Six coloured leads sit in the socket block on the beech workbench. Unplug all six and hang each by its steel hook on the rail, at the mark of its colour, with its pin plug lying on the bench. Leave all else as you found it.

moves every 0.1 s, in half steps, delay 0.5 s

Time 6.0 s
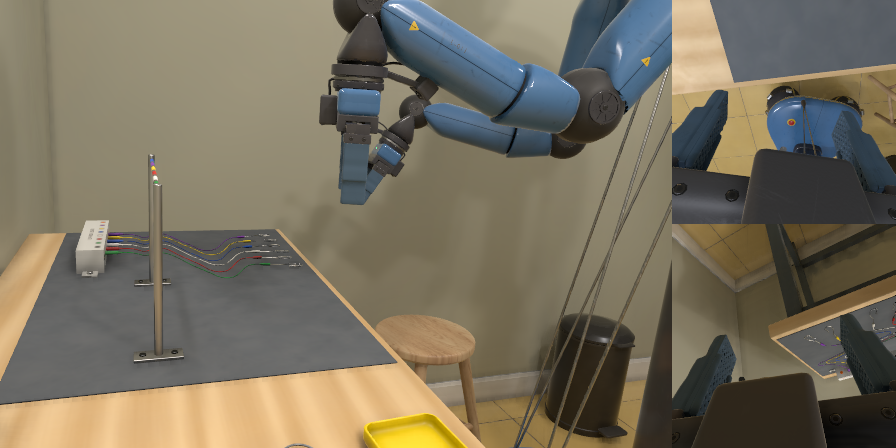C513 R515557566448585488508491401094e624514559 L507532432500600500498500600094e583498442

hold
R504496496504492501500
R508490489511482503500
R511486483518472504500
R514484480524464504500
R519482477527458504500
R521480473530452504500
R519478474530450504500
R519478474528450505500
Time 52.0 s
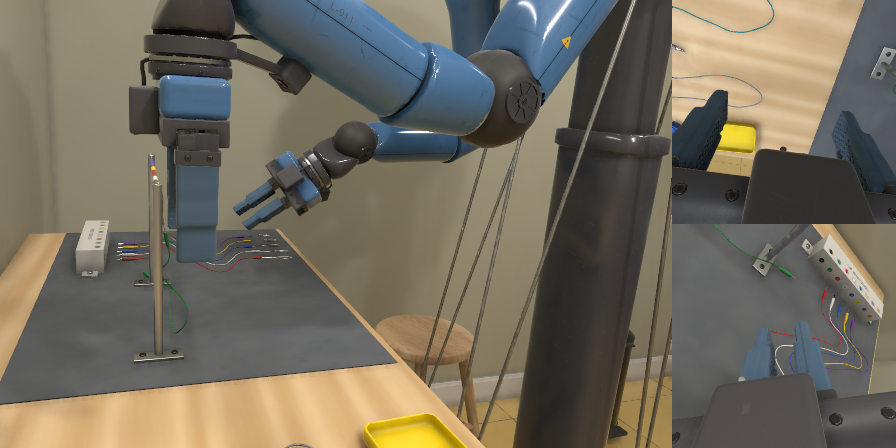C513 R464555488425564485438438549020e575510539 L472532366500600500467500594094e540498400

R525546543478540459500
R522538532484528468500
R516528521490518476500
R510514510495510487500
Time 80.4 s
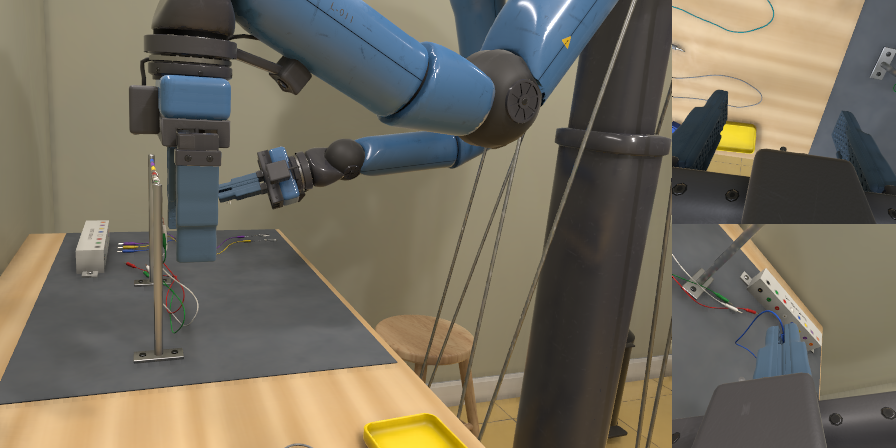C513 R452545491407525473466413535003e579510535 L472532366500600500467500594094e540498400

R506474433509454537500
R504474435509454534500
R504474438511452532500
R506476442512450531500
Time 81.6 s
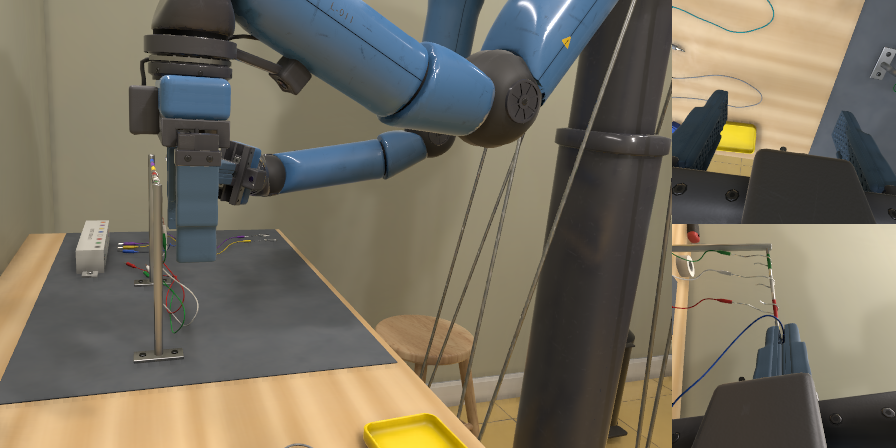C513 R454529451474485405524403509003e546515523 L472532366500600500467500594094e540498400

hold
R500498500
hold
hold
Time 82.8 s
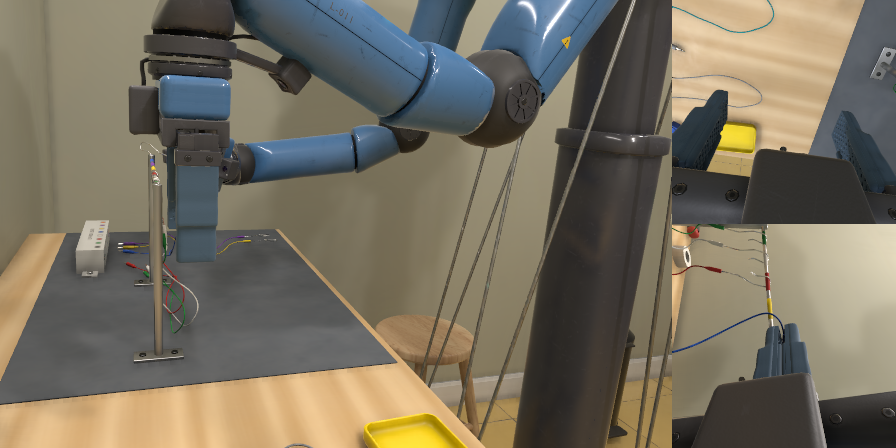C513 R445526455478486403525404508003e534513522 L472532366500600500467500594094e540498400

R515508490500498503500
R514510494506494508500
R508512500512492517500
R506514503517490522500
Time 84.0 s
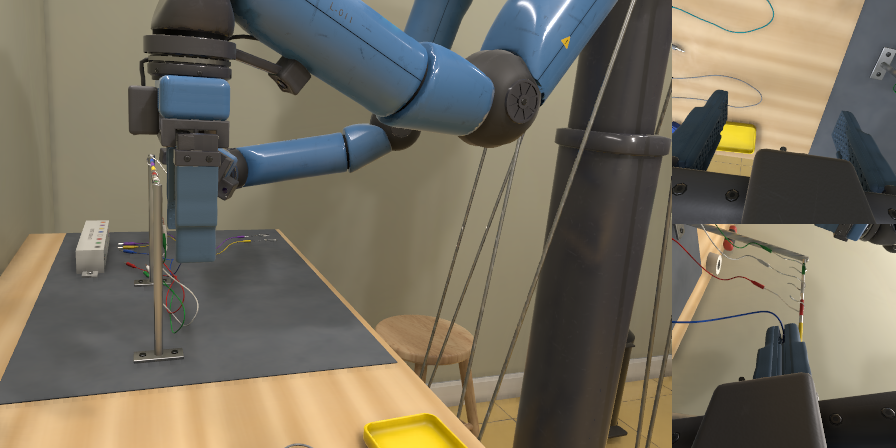C513 R448537454491501400551414494003e529512522 L472532366500600500467500594094e540498400

R489510503518506528500
R492508503513506521500
R494506503509504514500
R496502502504502507500
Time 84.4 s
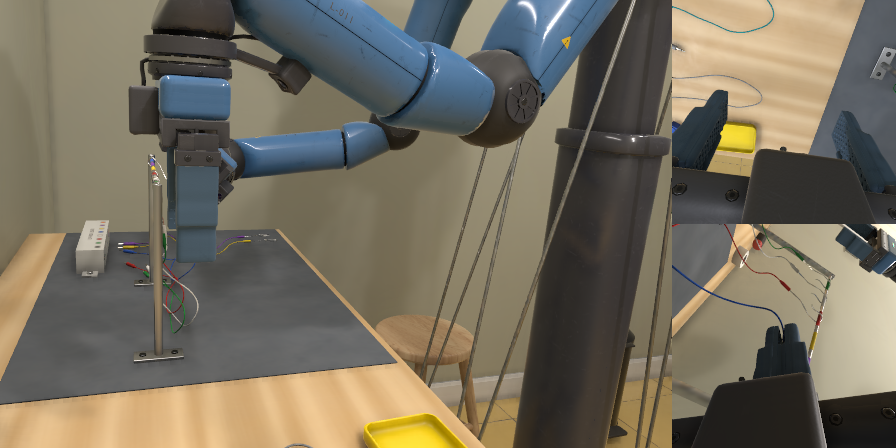C513 R446541455489515402569430482003e530512522 L472532366500600500467500594094e540498400

hold
R500500500
hold
R501500501500500500517
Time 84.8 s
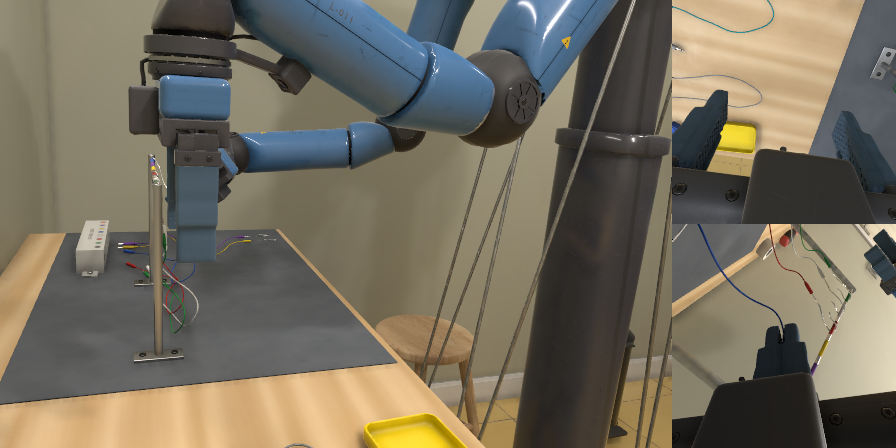C513 R444542456482522404578444473003e532513522 L472532366500600500467500594094e540498400

hold
hold
hold
hold
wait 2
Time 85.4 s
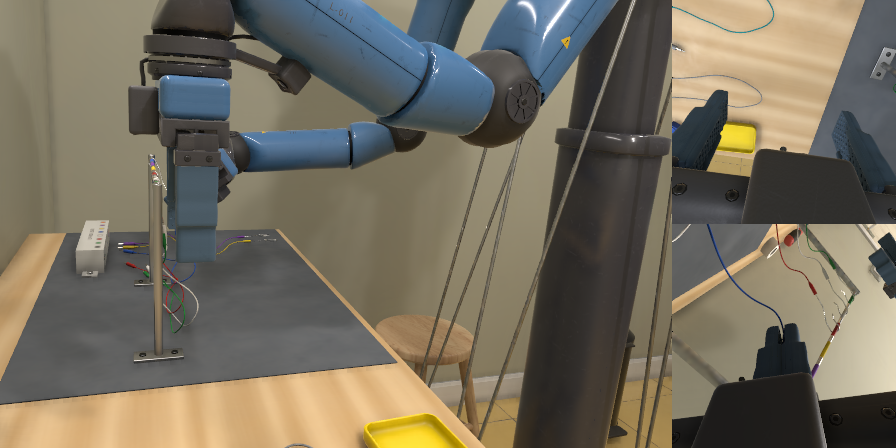C513 R444543456481523404579446472003e533513522 L472532366500600500467500594094e540498400

R497500514
R496498530499502501500
R502494547494514500500
R511490561487528499500
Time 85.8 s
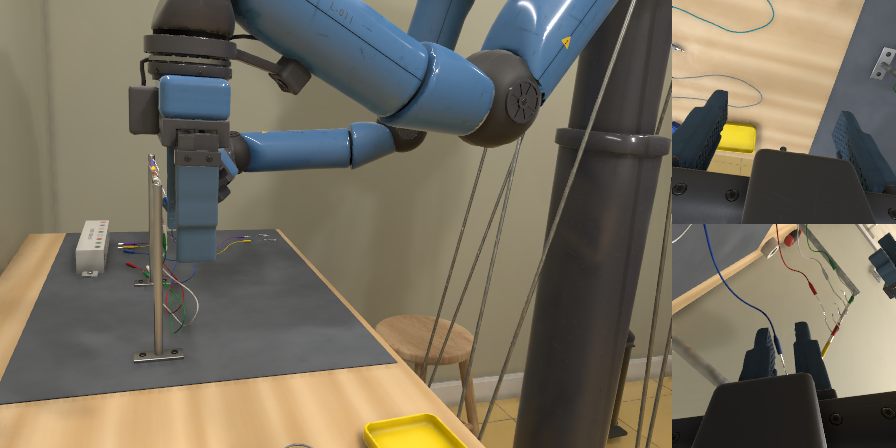C513 R444543456481523404579446472020e533513522 L472532366500600500467500594094e540498400

R520486569479544496500
R524484573473556494500
R521488567470560488500
R513496562467560482500
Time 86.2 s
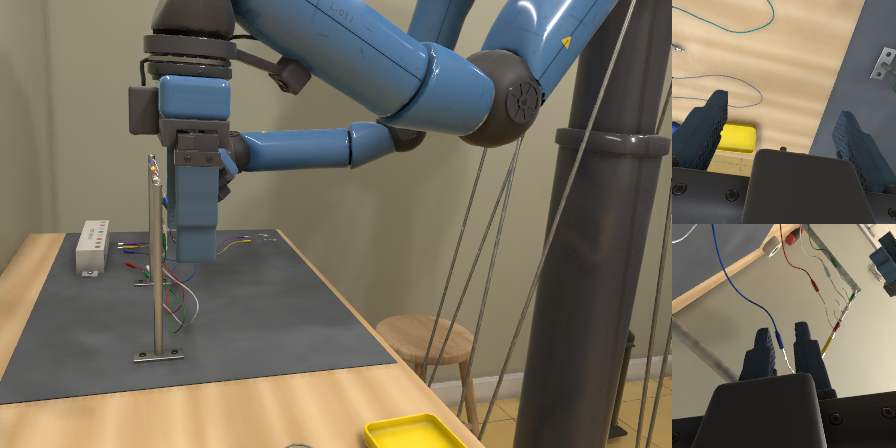C513 R443542460479522405579446471020e535513523 L472532366500600500467500594094e540498399

R504504559466558478500
R500510558466556475500
R498514559465554472500
R501518559465552470500
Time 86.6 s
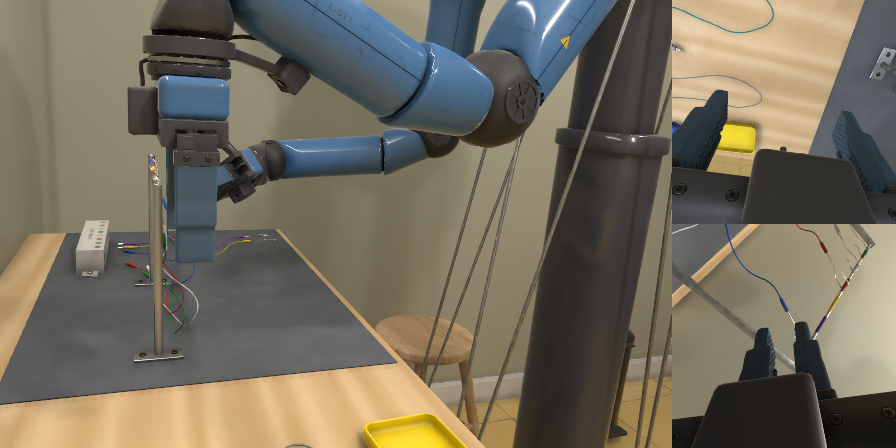C513 R447540474453510413566438457020e552515524 L472532366500600500467500594094e540498400

R503520561465552467500
R506522561465550464500
R505522558467548463500
R507522556467546463500
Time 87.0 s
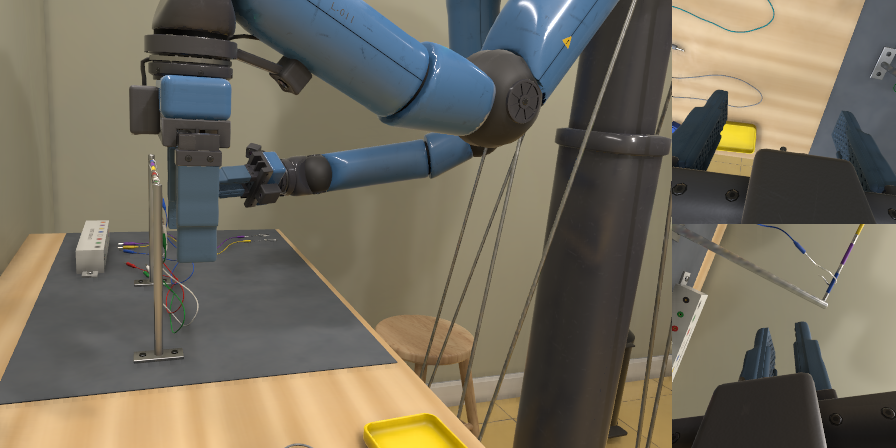C513 R448541488418503443529416454020e573512525 L472532366500600500467500594094e540498399

R505522555464544463500
R508524555462544461500
R511524552464544460500
R511524549464544460500
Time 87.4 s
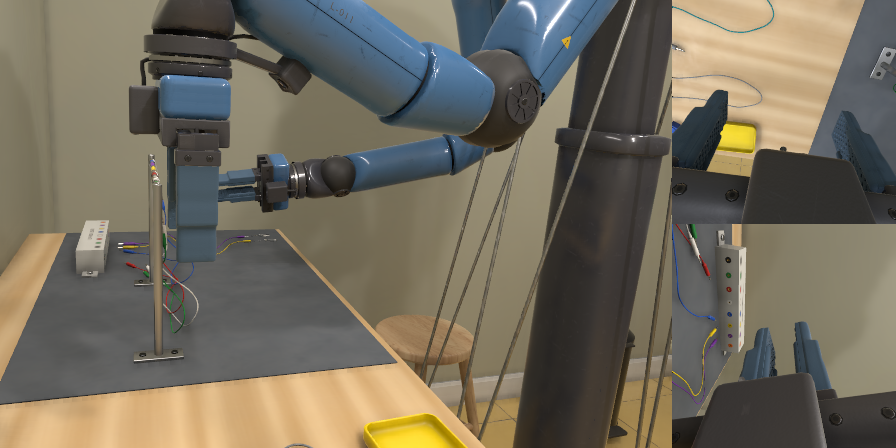C513 R449546502404516475491404473020e580510530 L472532366500600500467500594094e540498400

R512524548461542460500
R514526546461540460500
R516530544461538460500
R519532543460538458500
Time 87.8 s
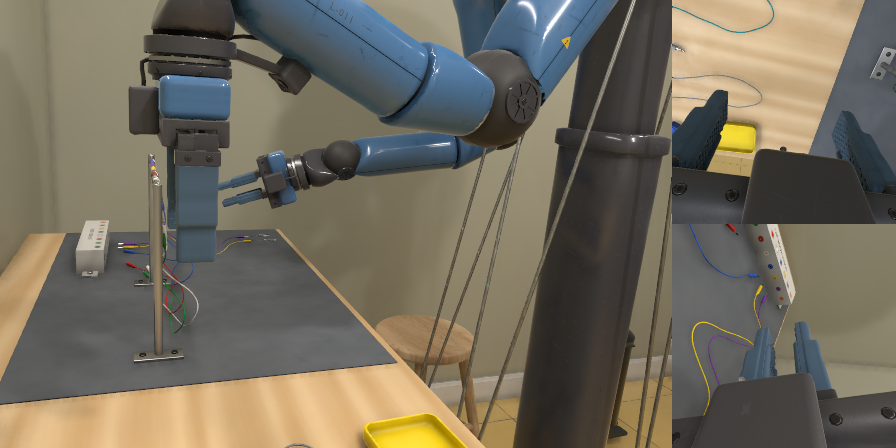C513 R450550512407537497463407503020e581509531 L472532366500600500467500594094e540498400

R524536542458536457500
R523538539458534457500
R525542538461532457500
R526544533464528460500
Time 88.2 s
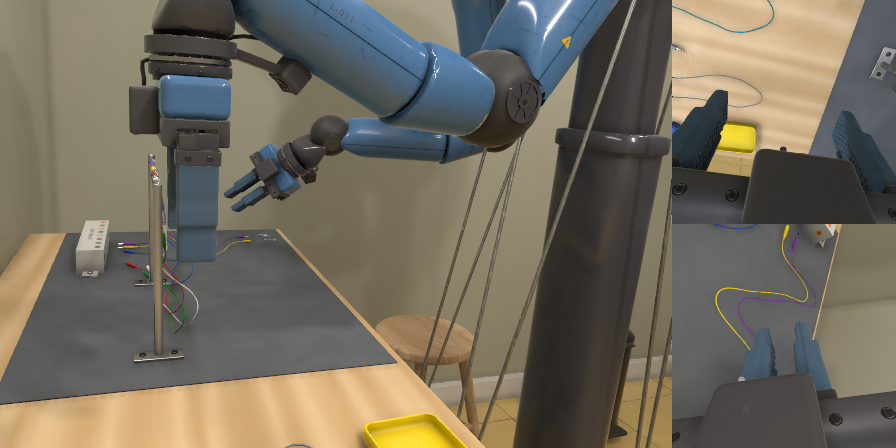C513 R453556523424565509444429542020e577511527 L472532366500600500467500594094e540498400

R523536525470520468500
R517526517478512476500
R510514510490506487500
hold
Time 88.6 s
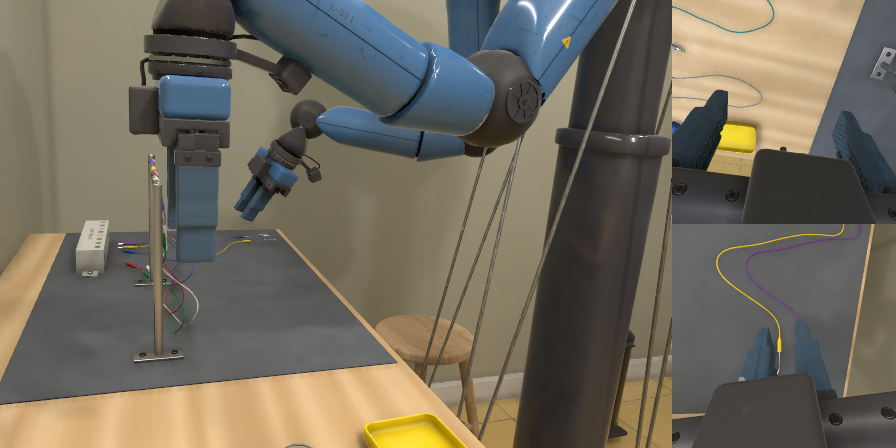C513 R458564532450587502444466575020e567513523 L472532366500600500467500594094e540498400

hold
hold
R490506496
R481512490
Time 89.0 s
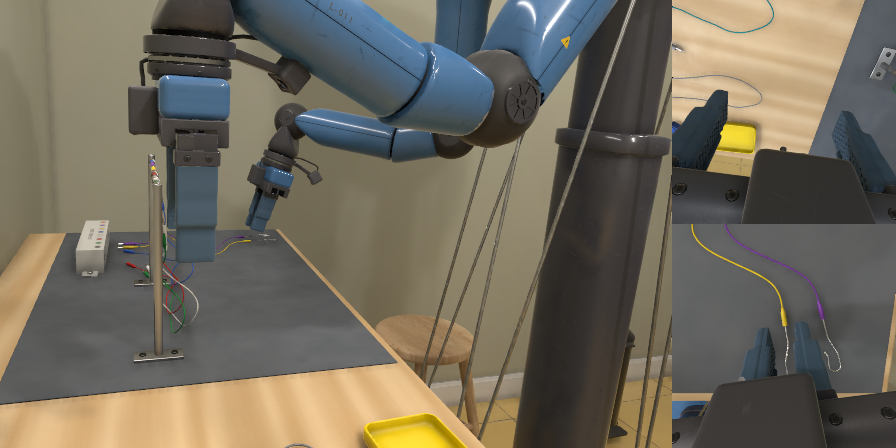C513 R463572538473595486452500588020e555515523 L472532366500600500467500594094e540498400

R477516489
R477518489
R486516492
R493514496
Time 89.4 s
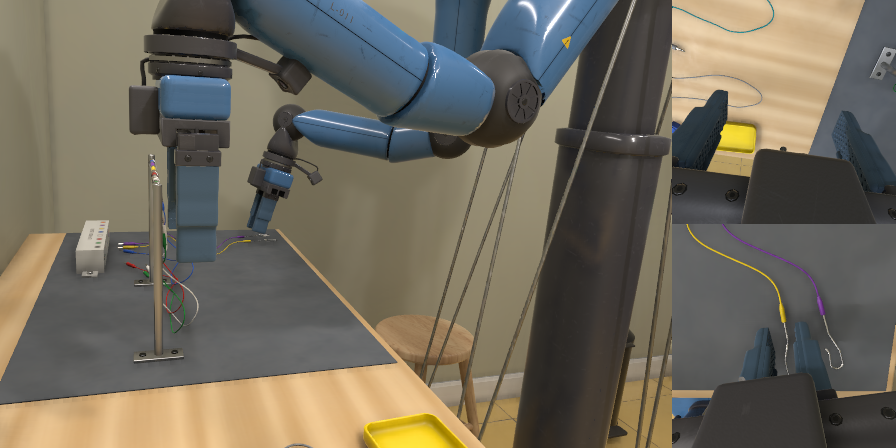C513 R463572538474596486453500588020e554515523 L472532366500600500467500594094e540498400

hold
hold
hold
hold
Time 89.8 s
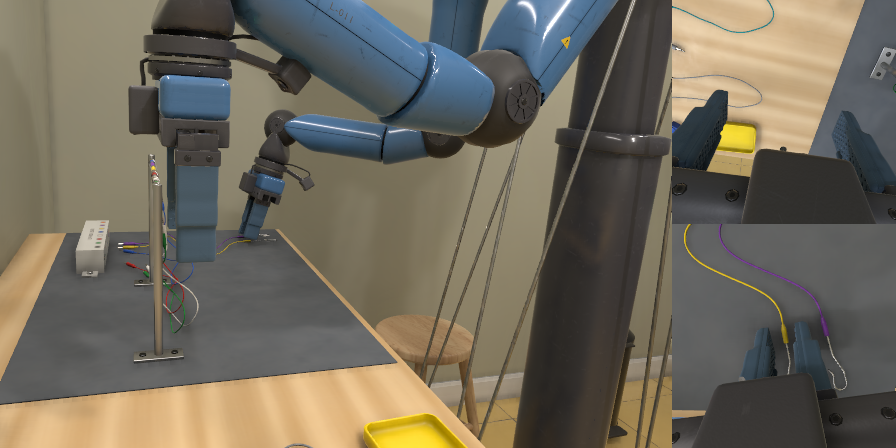C513 R459576536474596486453500588020e551515524 L472532366500600500467500594094e540498400

R500500500500500500480
hold
hold
hold
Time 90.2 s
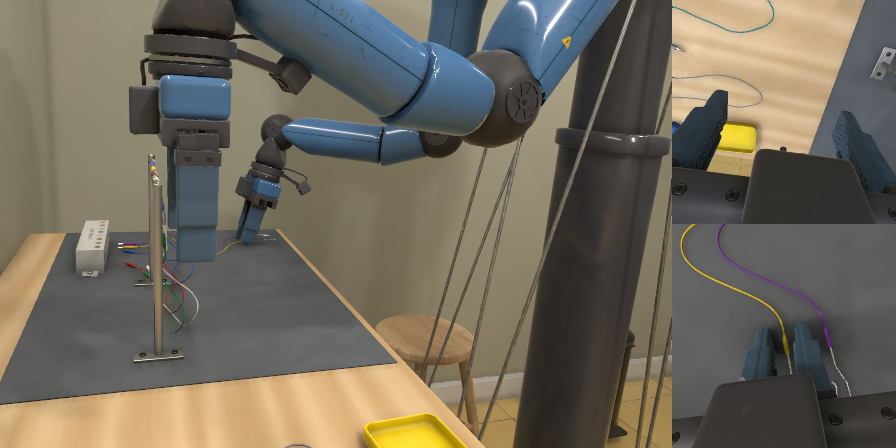C513 R458577535474596486453500588020e550515524 L472532366500600500467500594094e540498400

hold
hold
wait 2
R499490499503500506500
R493470496507498515500
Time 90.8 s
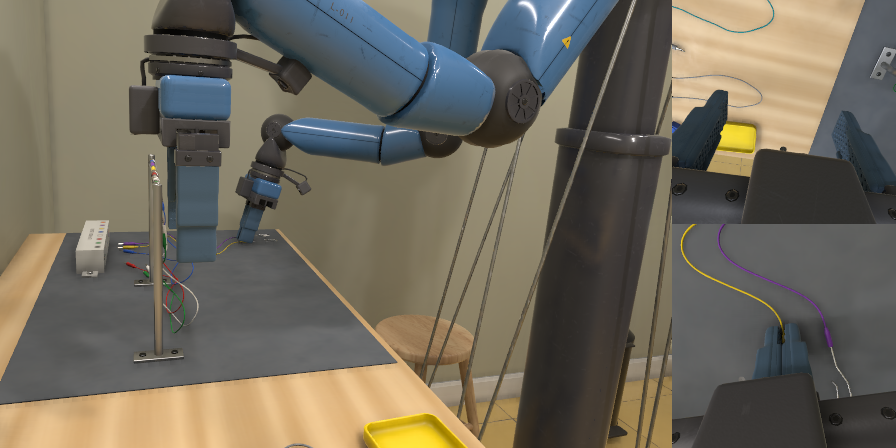C513 R458577535474596486453500588004e550515524 L472532366500600500467500594094e540498399

R490448487515494525500
R485428475521488536500
R486428459525482543500
R490442444529476545500
R493460432529470542500
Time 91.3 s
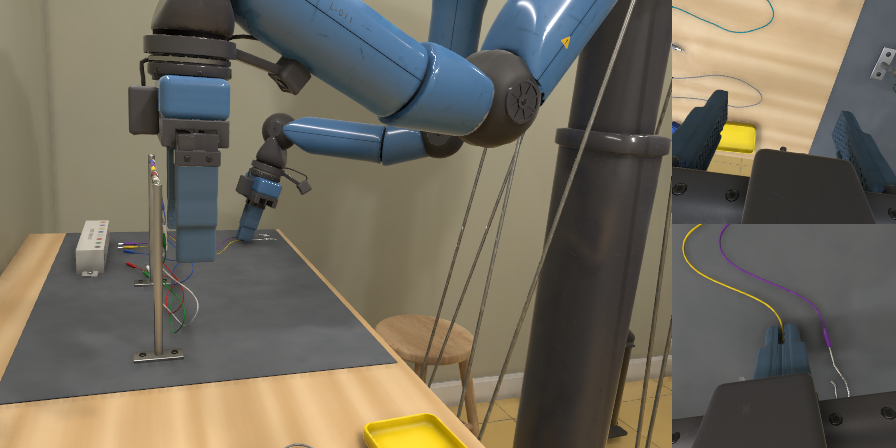C513 R457574535469594489452495588003e553515524 L472532366500600500467500594094e540498400

R494472425528464540500
R495480421525462540500
R495480418522462541500
R497480417521460539500
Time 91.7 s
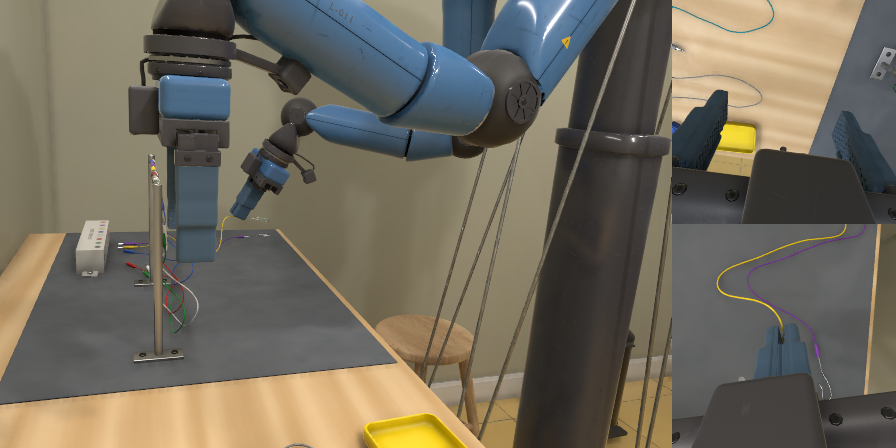C513 R454560526443582500448464577003e567513524 L472532366500600500467500594094e540498400

R500480414518460539500
R501480412516458541500
R501480412515458542500
R501480409512458542500
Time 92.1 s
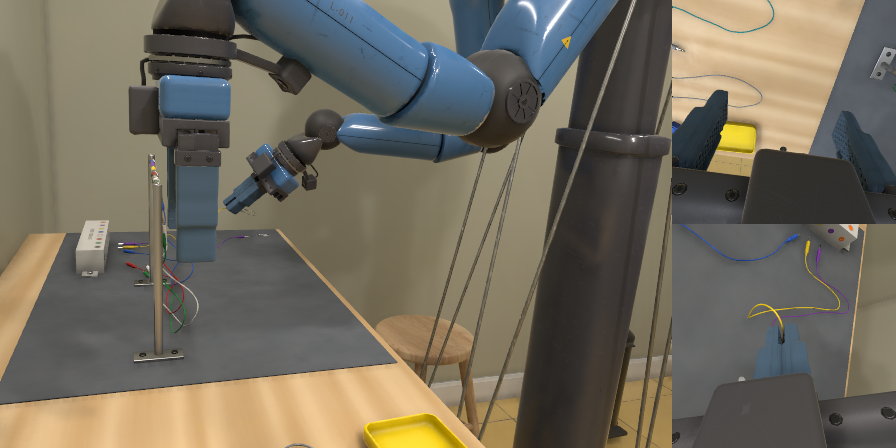C513 R453555509422562495445435553003e577511530 L472532366500600500467500594094e540498400

R504480407509458539500
R505480405509456539500
R508480405508456541500
R511480402506454539500
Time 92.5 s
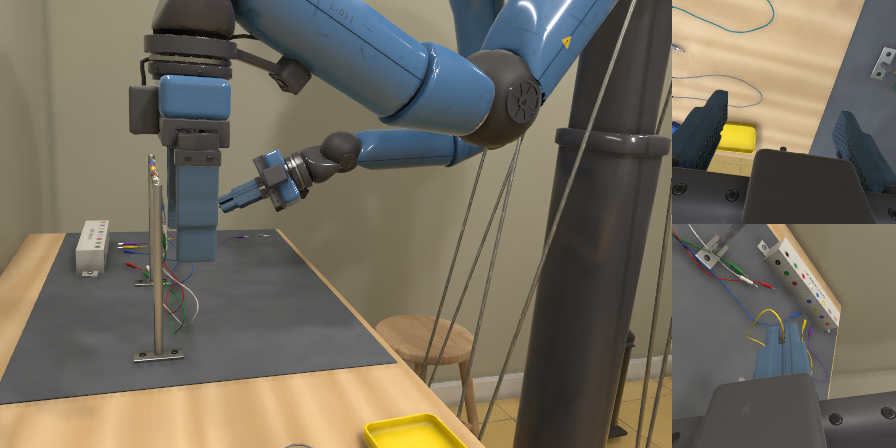C513 R453551493411541479454416530003e578510535 L472532366500600500467500594094e540498400

R511482402505454538500
R512484404504452537500
R512482406504450534500
R512484409503450531500
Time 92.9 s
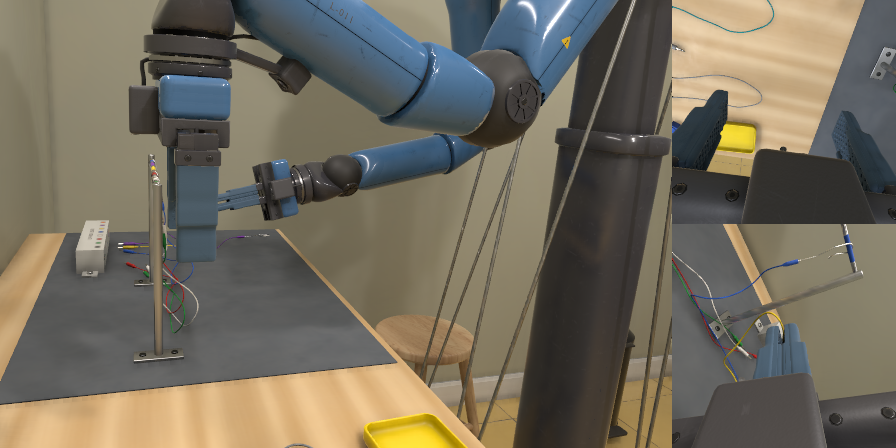C513 R454545471415513449479403510003e572512535 L472532366500600500467500594094e540498400

R514486411503448531500
R507484423503450528500
R492484442505456521500
R477484469503466514500
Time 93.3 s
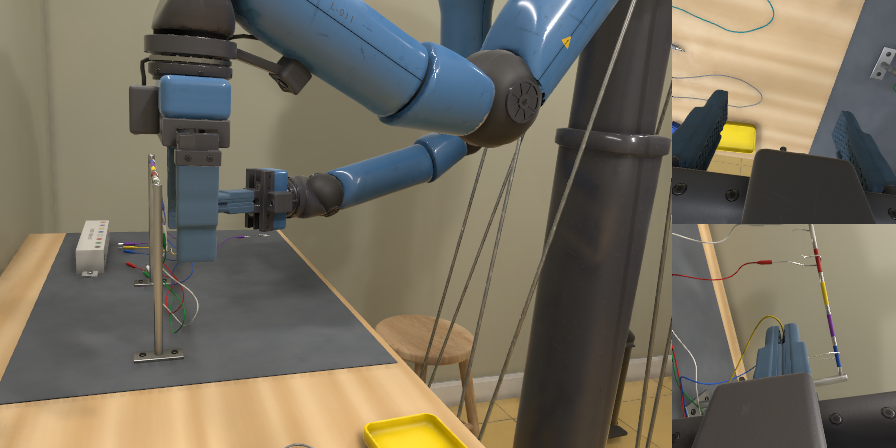C513 R457541450437493423505400505003e560514529 L472532366500600500467500594094e540498400

R463486501502484507500
R461488518501496501500
R465490522
R475492518
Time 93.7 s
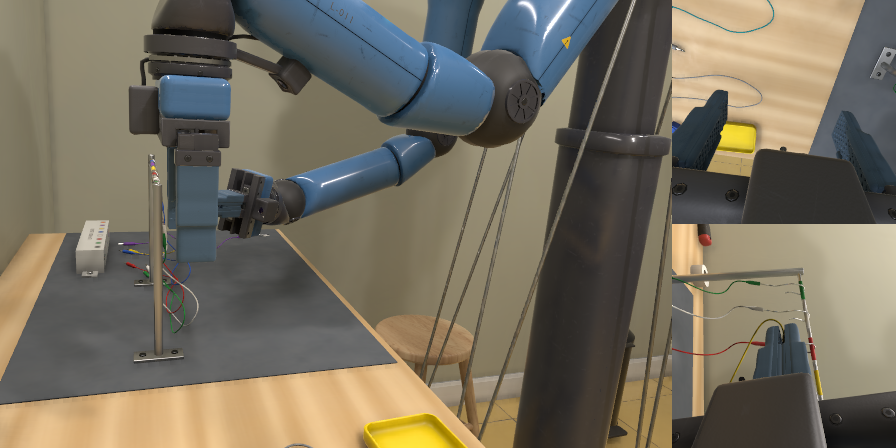C513 R459537433470486406523403508003e543514520 L472532366500600500467500594094e540498400

hold
hold
hold
hold
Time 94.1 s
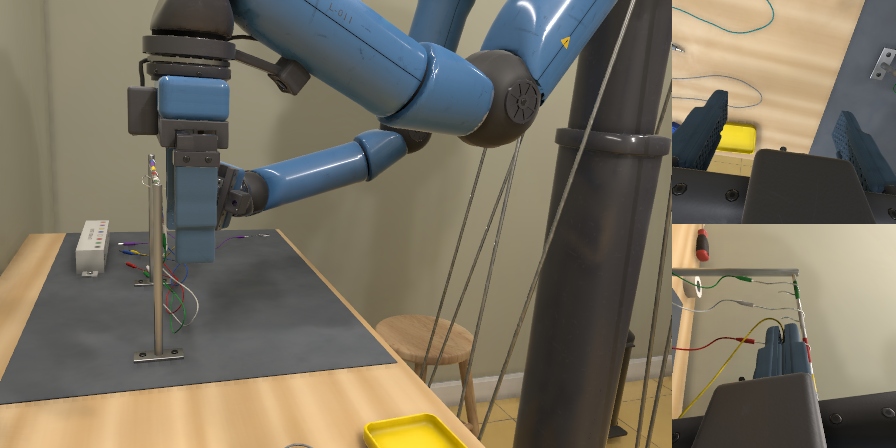C513 R452535434478486403525404509003e534513518 L472532366500600500467500594094e540498400

R501490501
R503480503
R508482497
R515488493
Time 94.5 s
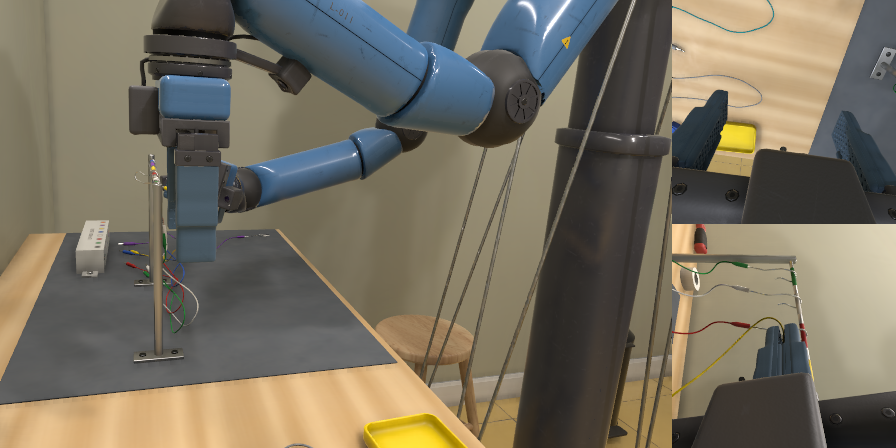C513 R449534436478486404525404509003e532513518 L472532366500600500467500594094e540498400

R518494490
R517498491502498504500
R513504495506494508500
R508510500510490515500
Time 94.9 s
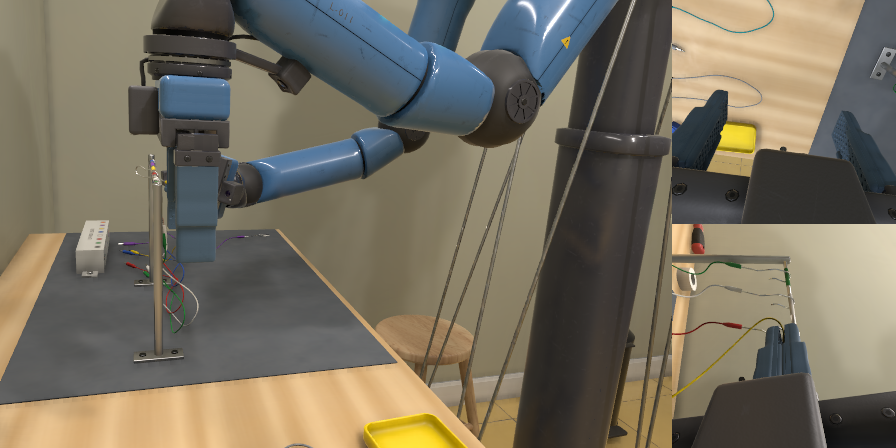C513 R450532436478486404525404508003e533513518 L472532366500600500467500594094e540498400

R506516503515488522500
R504518504519488526500
R503518506522490529500
R500518506523492531500
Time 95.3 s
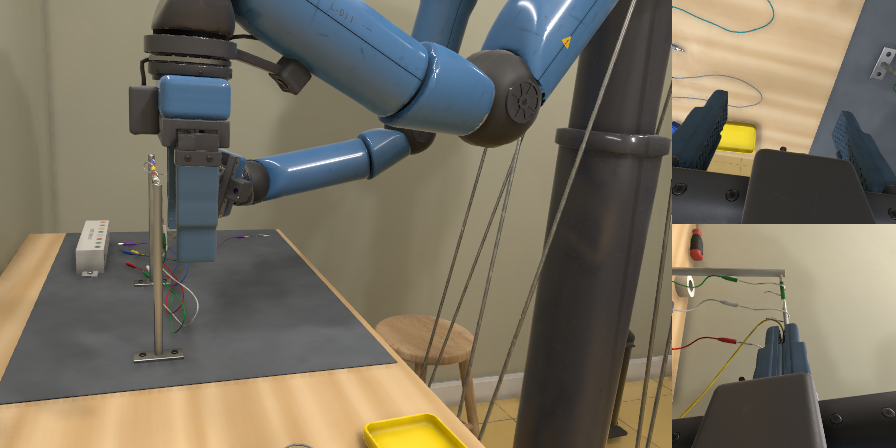C513 R454531434479486403527404508003e536513518 L472532366500600500467500594094e540498400

R497518506522496529500
R493518507522500529500
R492518506520502531500
R490516504520502531500
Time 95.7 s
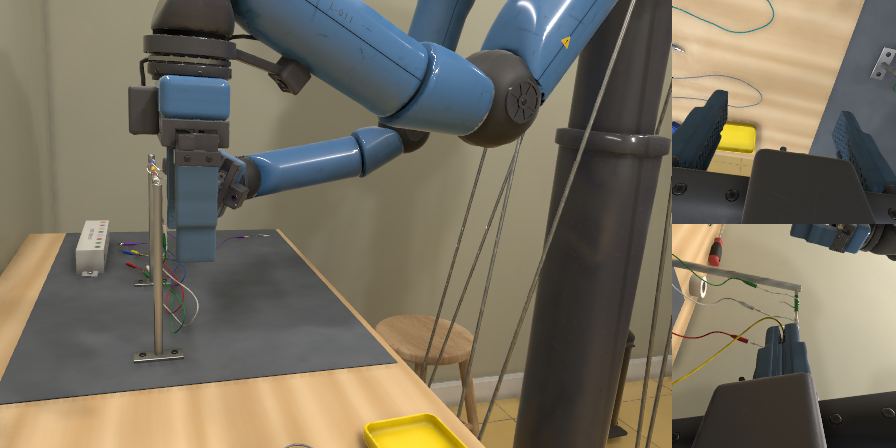C513 R455535435490497401546411498003e533513518 L472532366500600500467500594094e540498400

R487514505519506529500
R487512505518508528500
R490508504513506521500
R494506503509504514500
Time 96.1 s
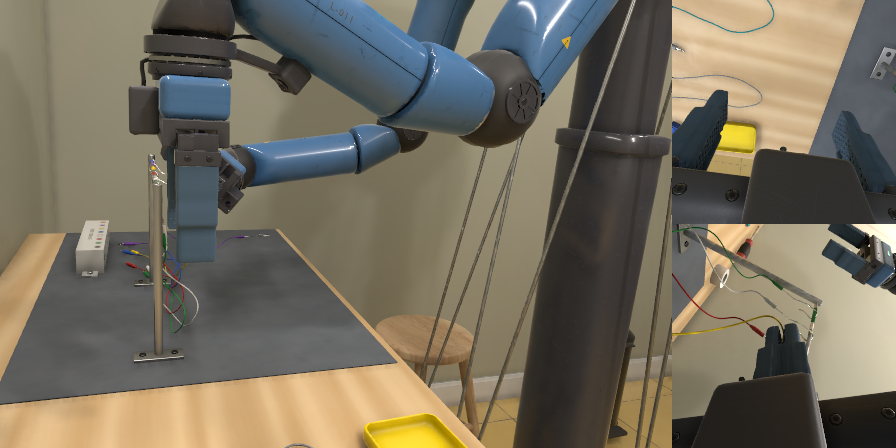C513 R454539436491510401563423486003e533513518 L472532366500600500467500594094e540498400

R499502501504502507500
hold
hold
R500500500500500500517
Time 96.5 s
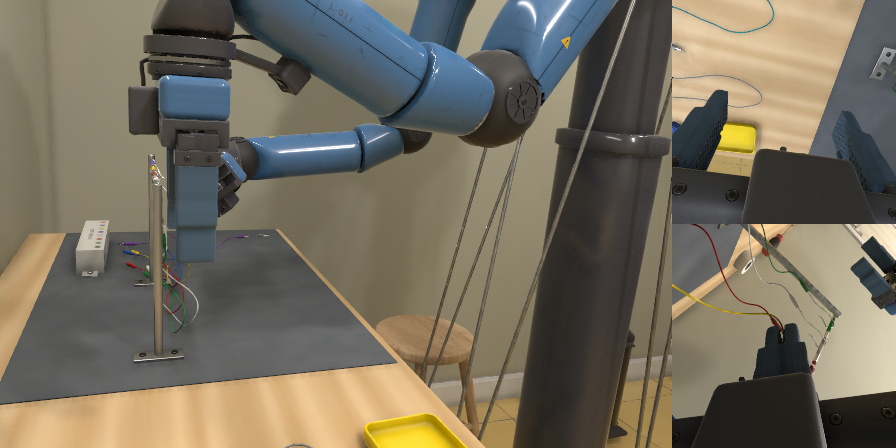C513 R451542437483521404577441474003e535513519 L472532366500600500467500594094e540498400

hold
R500498500
hold
hold
hold
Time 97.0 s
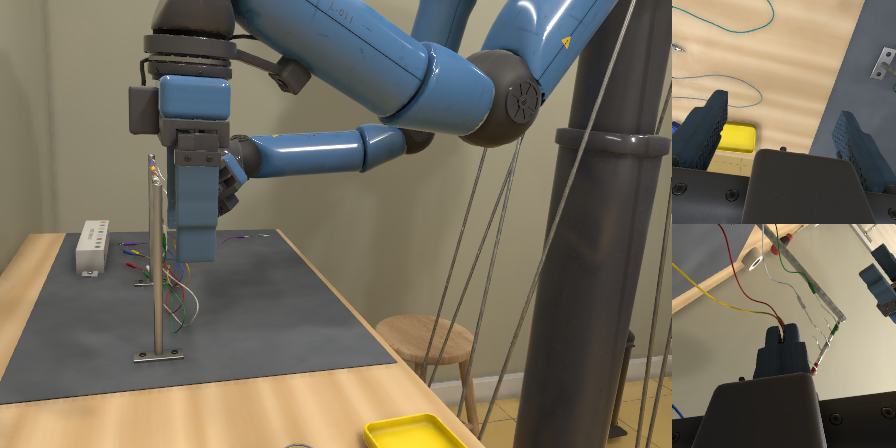C513 R451543437481523404579446472003e536513519 L472532366500600500467500594094e540498400

R500500503
R499500516
R496500533497502500500
R504494554492514500500
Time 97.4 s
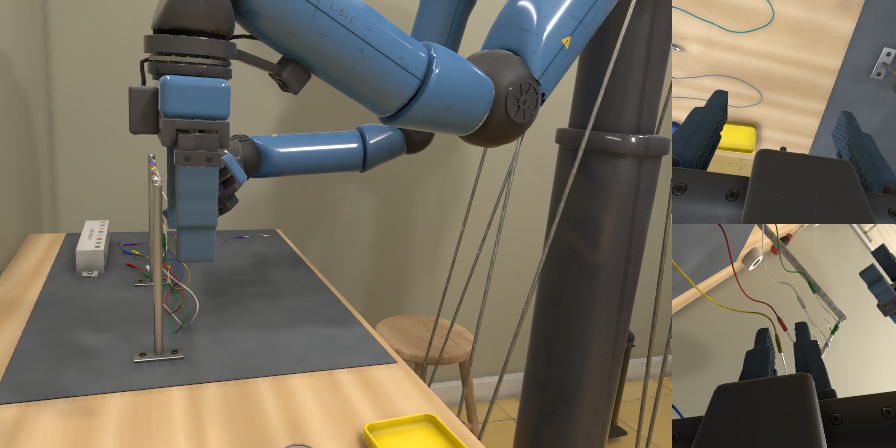C513 R451543437481523404579446472020e536513519 L472532366500600500467500594094e540498400

R517488569486530497500
R526484580477546492500
R524482587471558486500
R512492589468562481500
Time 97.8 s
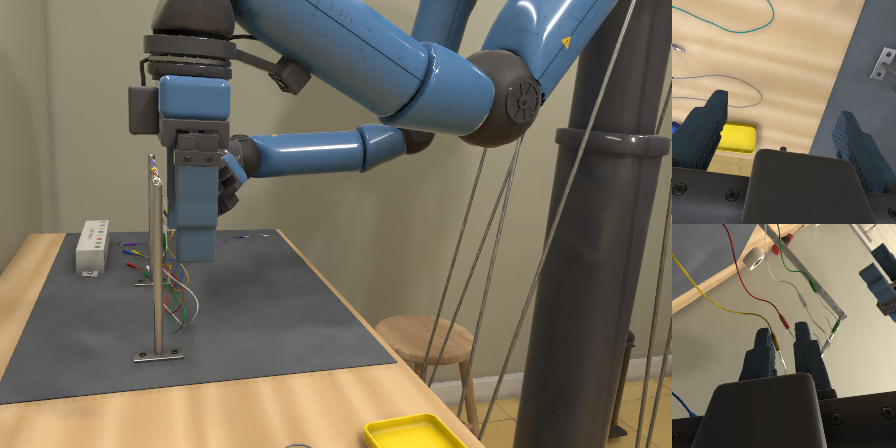C513 R450543440481522404579446472020e536513519 L472532366500600500467500594094e540498400

R499502588470564477500
R489512589471564472500
R486518592471562469500
R486522592471562467500
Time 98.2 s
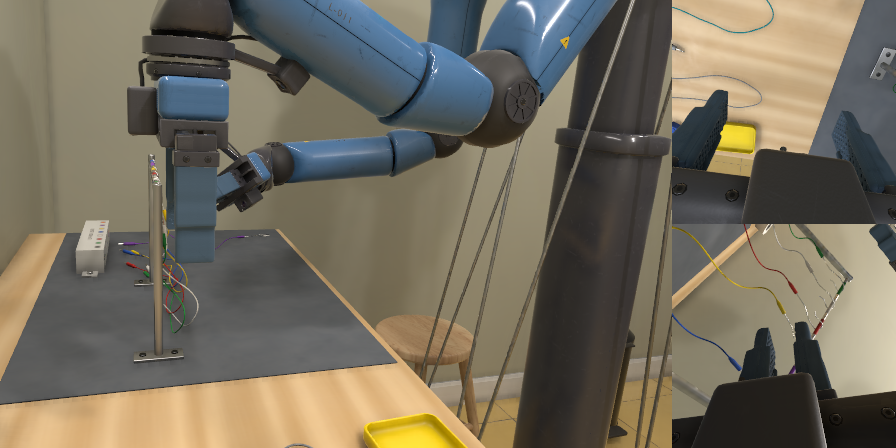C513 R454540458452510413564436458020e558514526 L472532366500600500467500594094e540498400

R491522594472560465500
R492522595472558462500
R492522595471558461500
R493524593469556460500
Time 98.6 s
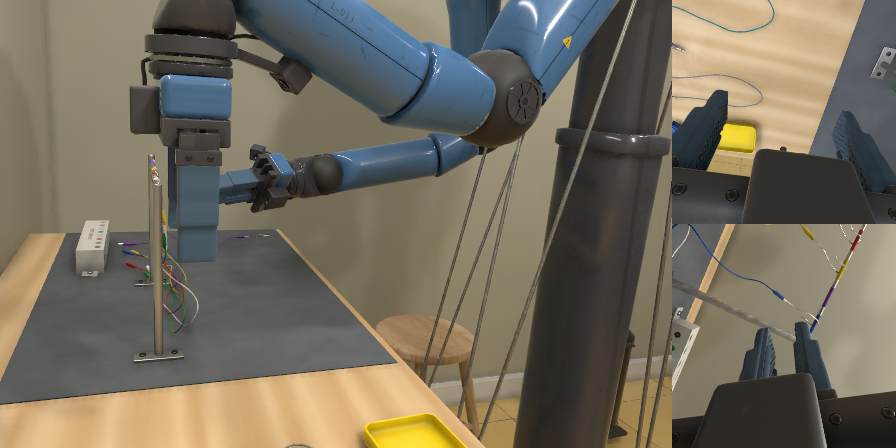C513 R453541475422506438532419452020e571512529 L472532366500600500467500594094e540498399

R496526588468554458500
R498526586468554458500
R500524583467552457500
R503524581462550458500
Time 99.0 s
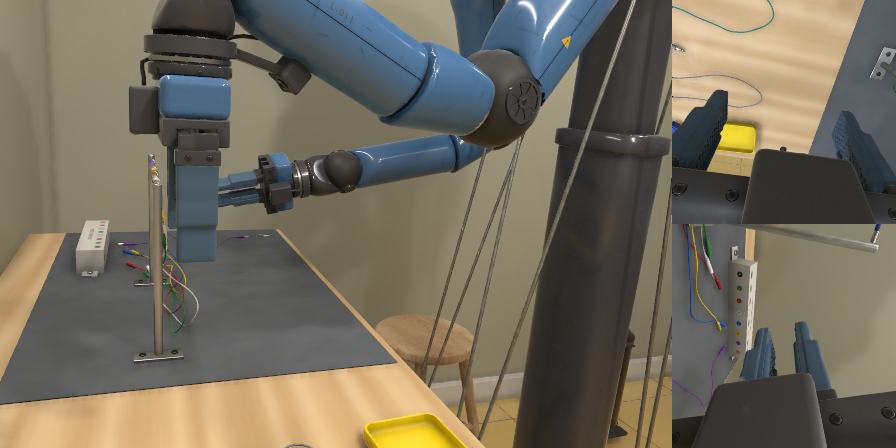C513 R451546498405523478484406469020e579510533 L472532366500600500467500594094e540498400

R504526576461548460500
R504528573460546458500
R507530571457544456500
R514536566454540456500
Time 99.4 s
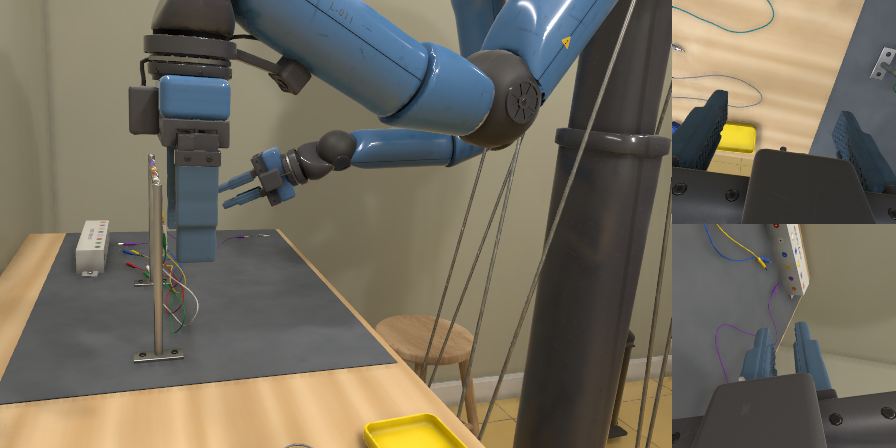C513 R450551514412547503453412500020e579510531 L472532366500600500467500594094e540498400

R518542562454536456500
R524548553454530456500
R525548543454526459500
R523538531464518468500
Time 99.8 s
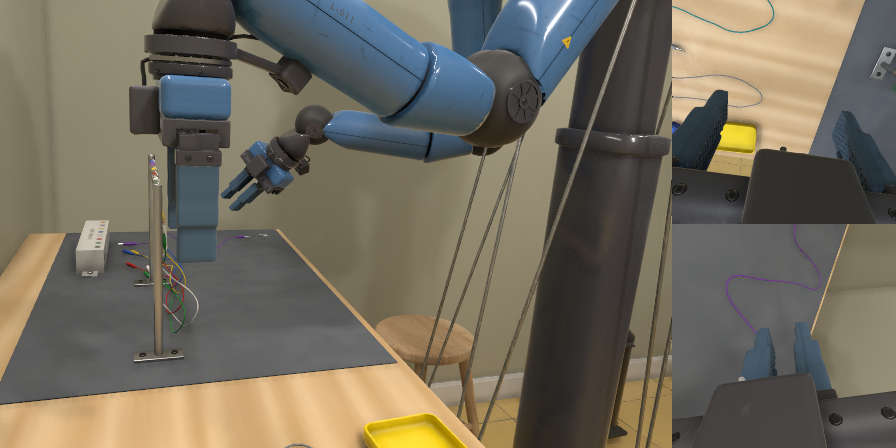C513 R451557531434574512436436543020e571512525 L472532366500600500467500594094e540498400

R517526519477510478500
R509514508490504487500
hold
R501500499500500500500
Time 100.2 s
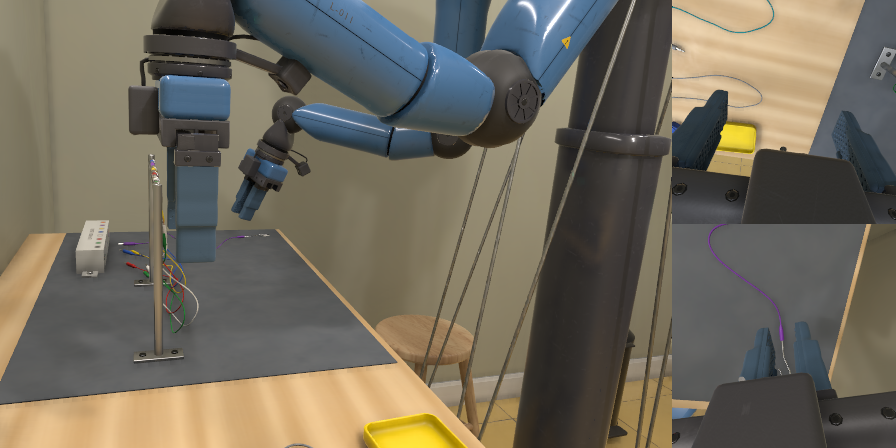C513 R455567543463593495437479575020e556515523 L472532366500600500467500594094e540498400

hold
hold
R491504495
R483510489
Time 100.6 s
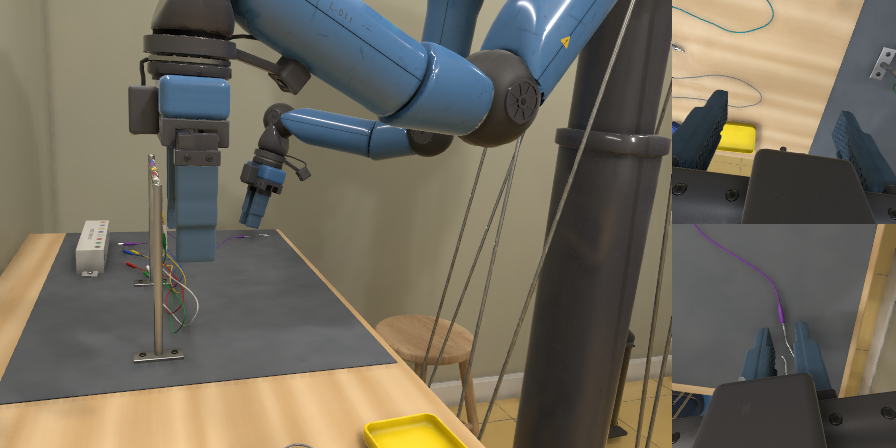C513 R458572547476596483441500581020e546515526 L472532366500600500467500594094e540498400

R480516486
R480520486
R486518489
R493512496500502500500
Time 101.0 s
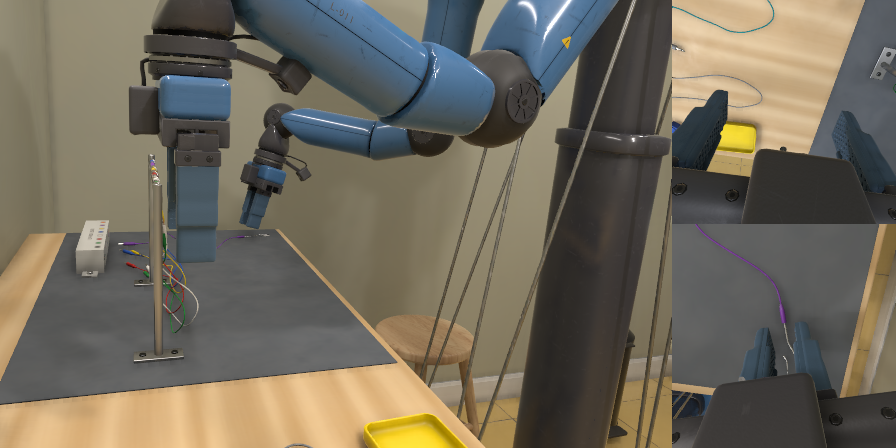C513 R458572546476595483441500581020e546515526 L472532366500600500467500594094e540498400

R499506499
R500502500500500500500
hold
hold
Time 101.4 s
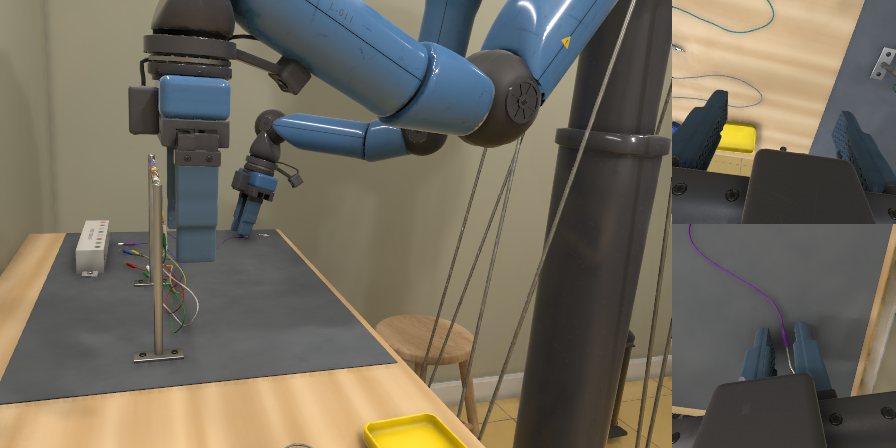C513 R453577543476595483441500581020e543514527 L472532366500600500467500594094e540498400

R500500500500500500480
hold
hold
hold
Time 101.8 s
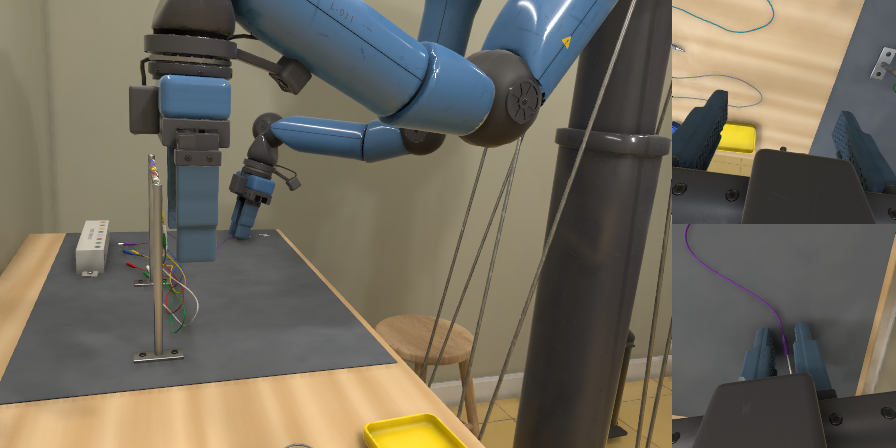C513 R453577543476596483441500581020e543514527 L472532366500600500467500594094e540498400

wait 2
R500498500501500501500
R496482499506500508500
R491460495512498520500
R488438483522494532500
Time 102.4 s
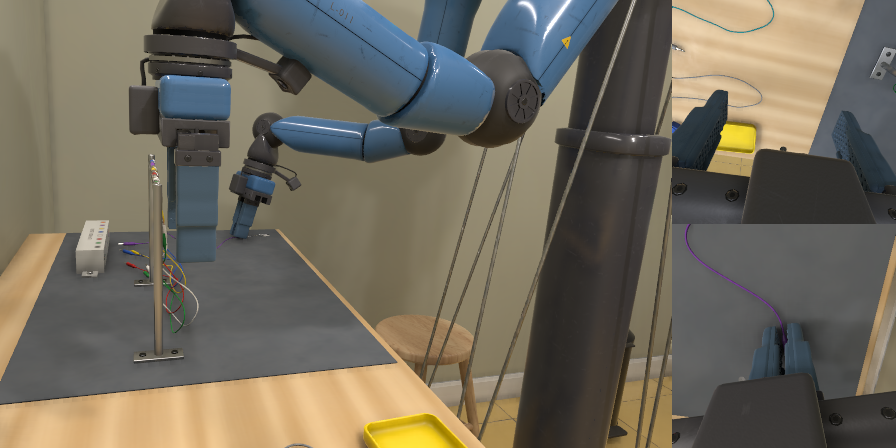C513 R453577543476596483442500581004e543514527 L472532366500600500467500594094e540498400

R488426472529492542500
R488430455532488545500
R492442439532482545500
R494456428532476545500
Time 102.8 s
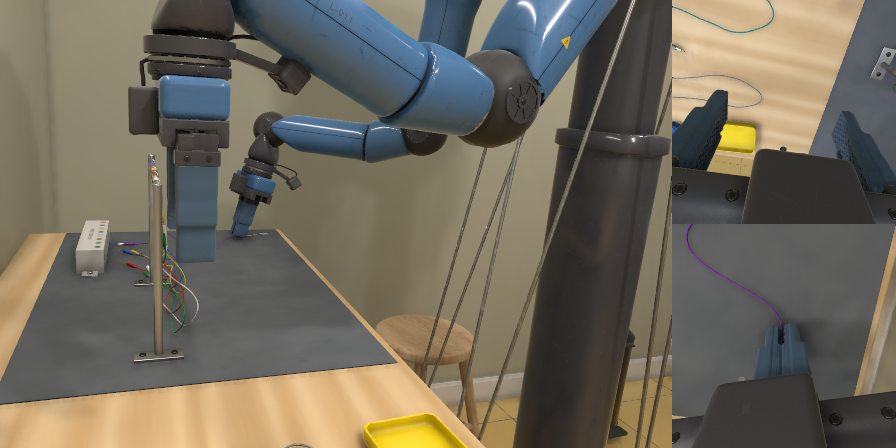C513 R453576543473595485442497581003e544514527 L472532366500600500467500594094e540498400

R497466422529472545500
R498470418525468543500
R498472415522464543500
R500472414519462543500
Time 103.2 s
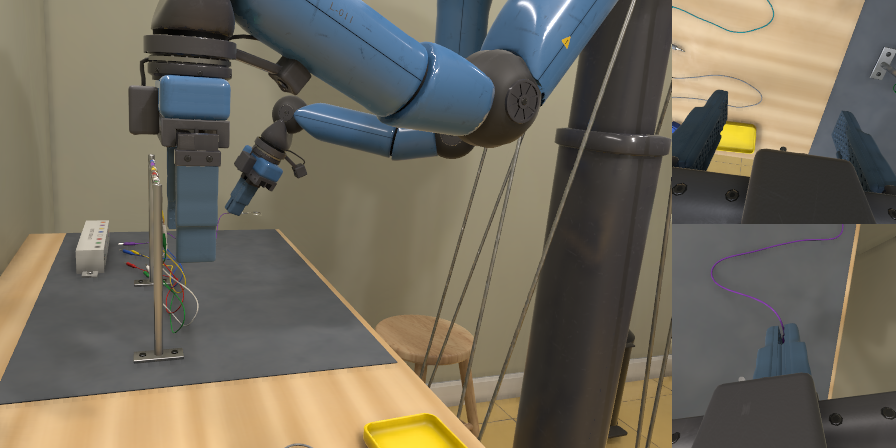C513 R450560535445583502442460571003e564514523 L472532366500600500467500594094e540498399

R501472412516460544500
R502470411515460542500
R505470408512460542500
R507472409509458539500
